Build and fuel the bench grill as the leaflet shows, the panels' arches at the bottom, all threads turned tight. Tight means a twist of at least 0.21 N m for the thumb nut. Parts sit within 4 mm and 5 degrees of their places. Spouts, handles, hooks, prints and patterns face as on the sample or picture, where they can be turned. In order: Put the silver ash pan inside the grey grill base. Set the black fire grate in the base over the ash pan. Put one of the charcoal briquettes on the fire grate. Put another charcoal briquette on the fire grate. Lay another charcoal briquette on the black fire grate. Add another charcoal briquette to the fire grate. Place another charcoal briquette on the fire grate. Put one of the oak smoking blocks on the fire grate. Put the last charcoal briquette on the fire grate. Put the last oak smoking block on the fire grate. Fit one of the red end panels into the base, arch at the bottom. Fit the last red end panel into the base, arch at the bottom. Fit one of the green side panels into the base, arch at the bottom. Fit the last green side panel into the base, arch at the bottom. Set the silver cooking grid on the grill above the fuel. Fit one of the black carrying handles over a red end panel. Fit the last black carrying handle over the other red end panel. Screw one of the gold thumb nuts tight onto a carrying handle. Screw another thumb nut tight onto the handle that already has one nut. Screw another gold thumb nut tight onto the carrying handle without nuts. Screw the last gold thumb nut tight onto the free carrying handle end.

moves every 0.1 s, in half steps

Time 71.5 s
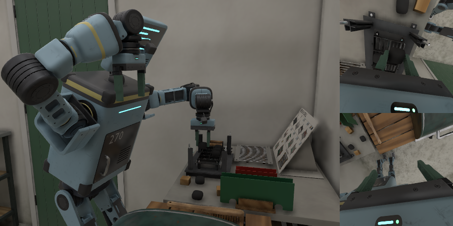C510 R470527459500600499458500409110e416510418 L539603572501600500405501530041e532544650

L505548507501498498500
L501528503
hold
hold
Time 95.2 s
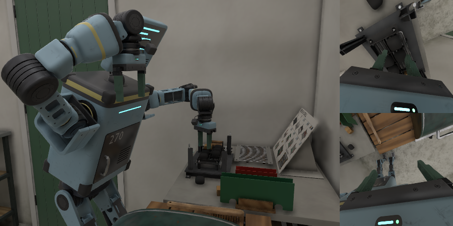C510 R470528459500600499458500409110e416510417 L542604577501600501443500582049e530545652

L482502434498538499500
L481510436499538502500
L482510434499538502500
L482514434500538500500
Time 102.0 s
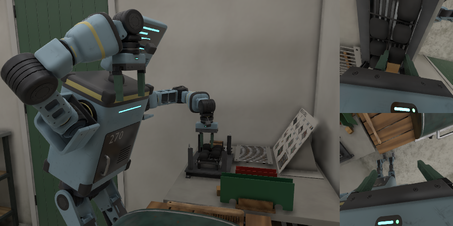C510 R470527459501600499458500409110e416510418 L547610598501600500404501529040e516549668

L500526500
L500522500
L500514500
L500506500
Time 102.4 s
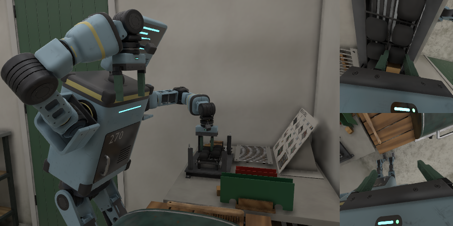C510 R470527459500600499458500409110e416510418 L547615597501600500404501529040e516550668

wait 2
L500502500
L500504500
hold
L500504500499500502503
hold
L500502500500500500500
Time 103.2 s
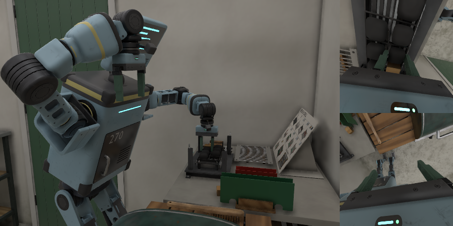C510 R470527459500600499458500409110e416510418 L547615597500600500404501529043e516550668

hold
hold
L500492500
L500476500
L500456496501502498500
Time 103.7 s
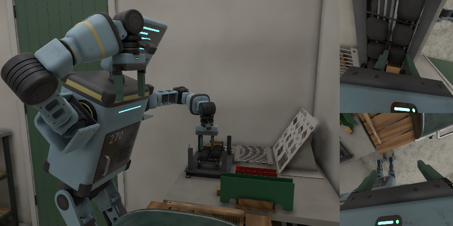C510 R470527459500600499458500409110e416510418 L547614597501600500404501529043e516550668

L500442488503506499504e509478492
L499442469505516499500
L501448450509526496500
L502462436513532494500
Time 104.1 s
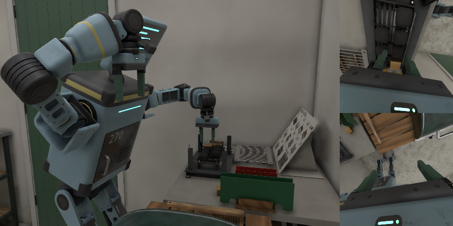C510 R470527459501600499458500409110e416509418 L547602593502600503407501537047e521545663

L503472430513534494500
L502482428514536492500
L503488426512536491500e551474416
L503492426512536491500
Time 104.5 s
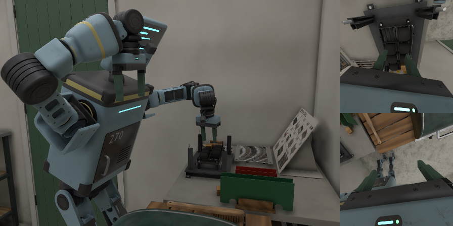C510 R470527459500600499458500409110e416510418 L548597576511599512422501562047e533540647

L504496429510536490500
L504498429510536487500
L503502426510536487500
L503502426510536487500
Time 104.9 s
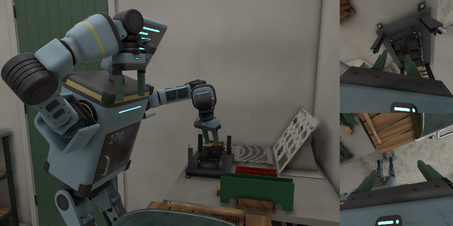C510 R470527459501600499458500409110e416510418 L549596561523596516441501581047e540538629

L503502426508536486500
L504502424506536485500e512488424
L504504424505536487500e507486428
L504504424504536486500
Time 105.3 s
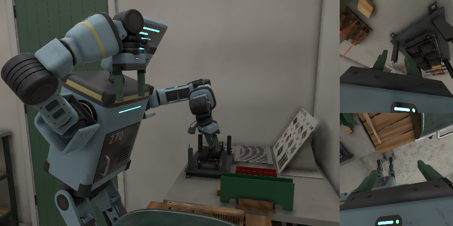C510 R470527459500600499458500409110e416510418 L549597544537592513465501594047e543535613

L503502423504536486500
L503502423502534485500
L503504423502534485500
L502508428502534485500
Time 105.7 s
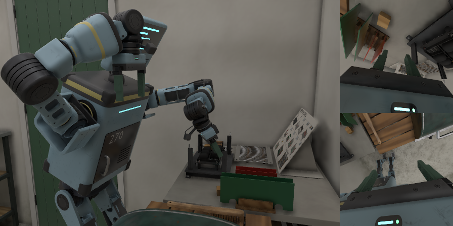C510 R470527459500600499458500409110e416510418 L550597528549587504491501600047e543535599

L504514433499532486500
L502538444498526487500
L502566457499520490500
L502586473499512495500e500544472
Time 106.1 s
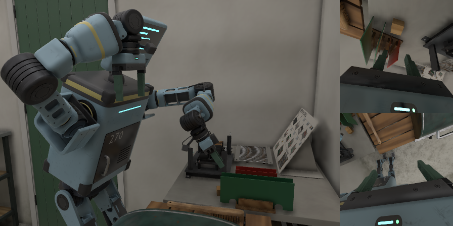C510 R470527459500600499458500409110e416510418 L550605515556582494510500599047e543540590

L502590485499506497500e500546479
L500574493498504499500e499540486
L498552499
L500526500
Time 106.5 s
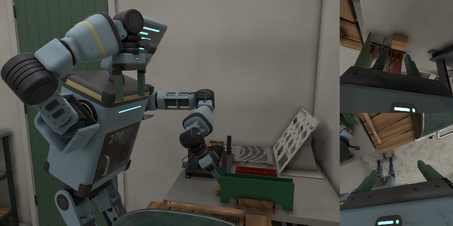C510 R470527459501600499458500409110e416509418 L551621513557582491514501599047e543548586

hold
L500502500
hold
L500500500
hold
L500500500
L500508500
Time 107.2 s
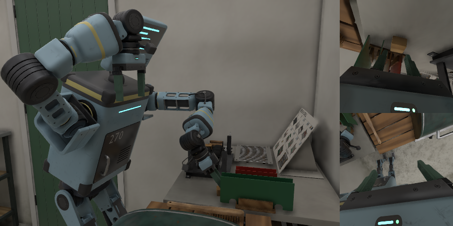C510 R470527459500600499458500409110e416510418 L551623513557582491514501599047e543549586

L500516500
L500524500
L499530502503498499500
L499526502
